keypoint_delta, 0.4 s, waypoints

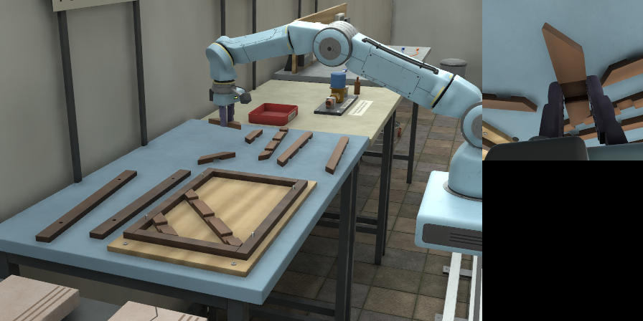R -50 460 1698, 0 100 0, 59 0 81, 23. Base. Camera 530, 0 32 95, 100 1 0

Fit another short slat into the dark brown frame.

R543492356511500521490500479
